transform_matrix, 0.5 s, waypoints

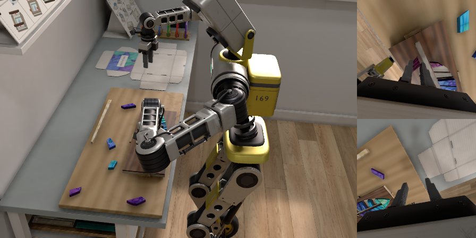R 390 -402 169, 0 0 -100, -29 -96 0, 45. L 313 125 82, -1 1 -100, 74 -67 -1, 19. Base. Camera 180 1257 1097, 3 -80 -60, -100 -6 3
right matrix: 0.957 -0.289 0.000 0.390 -0.289 -0.957 0.001 -0.402 0.000 -0.001 -1.000 0.169; gripper: 0.045
left matrix: 0.669 0.743 -0.007 0.313 0.743 -0.669 0.008 0.125 0.001 -0.010 -1.000 0.082; gripper: 0.019
base: 0.000 0.000 0.000

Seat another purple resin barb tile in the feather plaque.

right matrix: 0.957 -0.289 0.000 0.389 -0.289 -0.957 0.002 -0.402 -0.001 -0.002 -1.000 0.169
left matrix: 0.566 0.824 -0.006 0.313 0.824 -0.566 0.000 0.080 -0.003 -0.005 -1.000 0.070; gripper: 0.016
